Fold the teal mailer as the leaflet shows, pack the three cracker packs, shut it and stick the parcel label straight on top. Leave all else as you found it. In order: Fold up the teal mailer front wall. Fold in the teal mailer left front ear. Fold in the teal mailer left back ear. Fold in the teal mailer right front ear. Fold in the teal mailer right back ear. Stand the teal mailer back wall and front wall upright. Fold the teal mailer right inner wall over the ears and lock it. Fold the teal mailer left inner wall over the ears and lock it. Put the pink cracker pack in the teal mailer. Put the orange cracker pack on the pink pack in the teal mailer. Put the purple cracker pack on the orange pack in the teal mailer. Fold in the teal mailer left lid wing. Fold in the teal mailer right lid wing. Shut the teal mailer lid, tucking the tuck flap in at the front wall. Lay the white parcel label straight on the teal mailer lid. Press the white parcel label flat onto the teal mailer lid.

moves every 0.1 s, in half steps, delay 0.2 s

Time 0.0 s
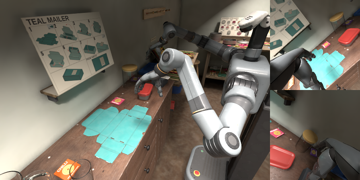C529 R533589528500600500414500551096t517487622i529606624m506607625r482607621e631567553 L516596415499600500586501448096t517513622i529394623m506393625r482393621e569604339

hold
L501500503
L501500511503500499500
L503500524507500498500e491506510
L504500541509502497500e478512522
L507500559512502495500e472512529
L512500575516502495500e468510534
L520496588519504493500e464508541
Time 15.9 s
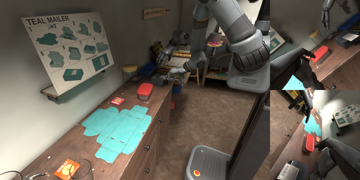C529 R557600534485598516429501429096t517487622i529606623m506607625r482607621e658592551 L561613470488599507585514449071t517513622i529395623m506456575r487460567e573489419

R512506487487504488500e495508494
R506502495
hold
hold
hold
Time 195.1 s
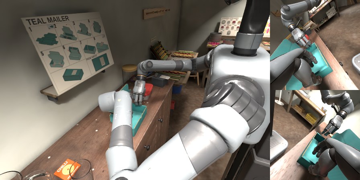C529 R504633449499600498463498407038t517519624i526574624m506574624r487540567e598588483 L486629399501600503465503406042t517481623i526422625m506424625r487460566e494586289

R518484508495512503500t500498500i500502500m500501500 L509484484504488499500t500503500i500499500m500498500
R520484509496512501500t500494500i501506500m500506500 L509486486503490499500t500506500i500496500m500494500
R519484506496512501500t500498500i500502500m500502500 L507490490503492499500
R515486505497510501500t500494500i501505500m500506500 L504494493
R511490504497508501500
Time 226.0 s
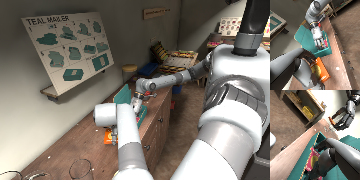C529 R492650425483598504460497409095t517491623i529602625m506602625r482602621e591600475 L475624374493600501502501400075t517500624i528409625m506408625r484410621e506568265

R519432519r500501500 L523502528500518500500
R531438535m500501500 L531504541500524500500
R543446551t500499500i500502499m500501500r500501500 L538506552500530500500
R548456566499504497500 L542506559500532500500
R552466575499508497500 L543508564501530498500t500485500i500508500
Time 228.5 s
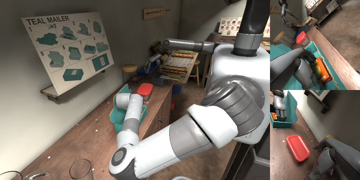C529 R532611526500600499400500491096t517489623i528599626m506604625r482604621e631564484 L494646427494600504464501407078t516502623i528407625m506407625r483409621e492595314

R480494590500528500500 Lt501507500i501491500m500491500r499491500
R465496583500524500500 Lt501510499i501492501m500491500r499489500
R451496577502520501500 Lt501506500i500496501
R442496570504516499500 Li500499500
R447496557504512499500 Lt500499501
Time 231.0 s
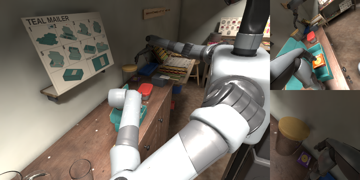C529 R510610567501600501404500529096t517489623i528599626m506604625r482604621e585566490 L490625401503600502488502401080t517502624i528406627m506404625r483405621e494584287

L470498455500468485500t500496500i501491499m500504500
L467500458500468485500m500505500r500504500
L466502460502470486500t500497500i501491499r500503500
L465502464502472488500t500497500m500504500r500503500
L470504469503476490500t500497500m500502500
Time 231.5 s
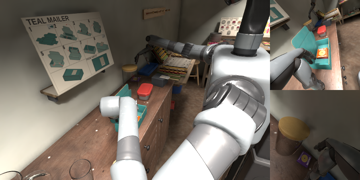C529 R510610567500600501404500529096t517489623i528599626m506604625r482604621e585566490 L483624389516599504518501402075t517497624i528400625m506411625r484411621e500580275

L476504478502480492500t500497500
L487502488t500497500r500501500
L497500497501496498500t500495500i500505501m500502500r500498500
L500500500t500485499i499511502m500505499r500499500
Lt500499500i500505500m500500499r500501500
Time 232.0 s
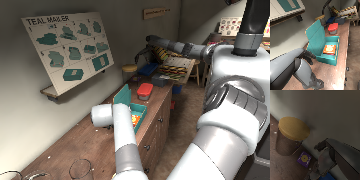C529 R510610567500600501404500529096t517489623i528599626m506604625r482604621e585566490 L476625382523597510537500407071t517494624i529398625m506415625r484414621e504578270

Lt500503500i499506499m500498500
Li499507499
R500502500 L500498500i499509500
R500508500e500506500 Lt500490499i500501501m500503500e497506501
R500516500e502514501 L502498501t500501500i500501500m500500501e497512501
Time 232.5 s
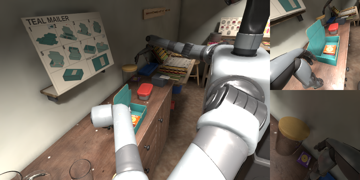C529 R510610567501600501404500529096t517489623i528599626m506604625r482604621e585566490 L476625382524597510538501408062t517490624i528409625m506415624r484415621e505578269

R500520500e502522501 L502498501t500499500m500501500e496514499
R500524500e500526500 Lt500506500i500504499m500499500e494514500
R500530500e500532500 L498498499e494518500
R500536500e500536500 Lm500499500e494520500
R500538500e500538500 Le494522500
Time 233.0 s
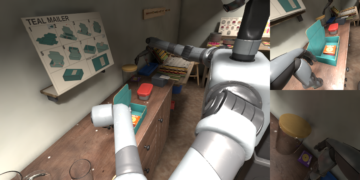C529 R510615567500600501404500529096t517489623i528599626m506604625r482604621e585571490 L476625382524597510538501407058t517489624i527414625m506416625r484415621e504580269

R500540500e500540500 L501498503e494524500
R500540500e500542500 Le493524502
R500542500e500542500 L500496500e494524500
R501540498e500542500 Le494526500
R500538500e500540500 Le495526503
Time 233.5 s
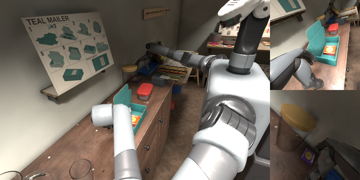C529 R510625567500600501404500529096t517489623i528599626m506604625r482604621e585581490 L476625382524597510538500408060t517491624i527415625m506415625r484415621e502587269

R500536500e500536500 Le495522503
R500532500e500534500 L500500500e495520503
R500528500e500528500 Le495518503
R501524498e500524500 L499500502e495516503
R502516501e500518500 Le497512501
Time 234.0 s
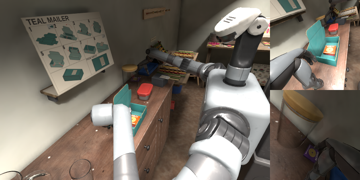C529 R510636567500600501404500529096t517489623i528599626m506604625r482604621e585592490 L476625382524597510538500407060t517491624i527415625m506415625r484415621e501593269

R500512500
hold
hold
hold
R497508503500502500500t500501500i500503499m500499500r500499500
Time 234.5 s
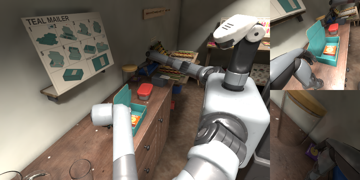C529 R510640567500600501404500529096t517489623i528599626m506604625r482604621e585596490 L476625382524597510538500407060t517491624i527415625m506415625r484415621e500595270

R492516506500504500500t500503501i500502499m500497500r500497500
R487522507497506501500t500505502i500501500m500499500
R485524508497508501500t500503501i500501499m500498500r500497500
R487522508500508500500t500503501
R489518507t500509502i500497500m500496500
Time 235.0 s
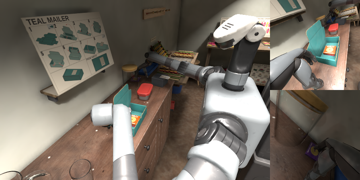C529 R508644568500600499405500532090t517493624i528599626m506602625r483601621e581596489 L476625382524597510538500407060t517491624i527415625m506415625r484415621e500595270

R494518505500502500500t499500500i500503499m500499500
R496518501t500504501i500503499m500499500
R500518500t500495499i501507498
R503516499t500499500m500499500
R513514498t500504500i500503499m500498500
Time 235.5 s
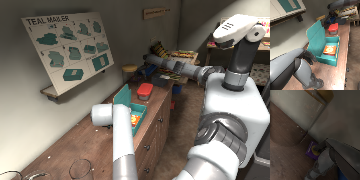C529 R506648570500600499406500535084t517497625i528595627m506600625r483600621e573595487 L476625382524597510538500407060t517491624i527415625m506415625r484415621e500595270

R522514496t500511502i500499500m500496501
R527512494t500513502i500497501m500493501
R534512492t500493499i501508498m500498501 L501500503
R534512492i501511496
R532512491i501510496
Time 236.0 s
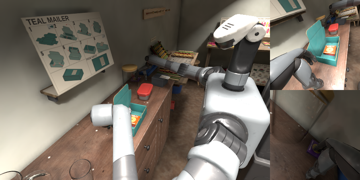C529 R509649569498600501406498535074t517506626i528594627m506600624r483600621e581599488 L476625382524597510538500407060t517491624i527415625m506415625r484415621e500595270

R530510493i500501499m500495501
R528506492t500497499i500499500m500495501r500501500
R510490495t500502500i500501500m500497501
R489474501501500496500t500504501i500501500m500497501
R464472508505498497500t500503501i500503499
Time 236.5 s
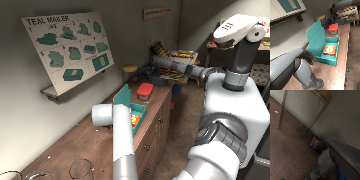C529 R517649567499600500406499535091t517494624i528598626m506603624r483600621e594602489 L476625382524597510538500407060t517491624i527415625m506415625r484415621e500596270

R451484510505496497500t500497499i500503499m500501500r500502500 L499500497
R451494510507494498500t500493498i500504499m500503500r500504500
R459498510507494498500t500493498
R477498505
hold
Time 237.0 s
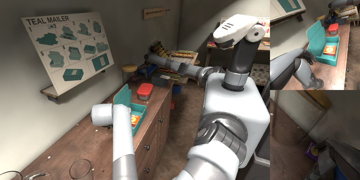C529 R506645569501600505405499532094t517492623i529602625m506603625r482604621e582598489 L476625382524597510538500407060t517491624i527415625m506415625r484415621e500595270

R502500501
hold
Rt500501500i500499500m500499499r500499500
R502504501499502502500
R506506502497504501500t500503501i500498500m500498500r500497500
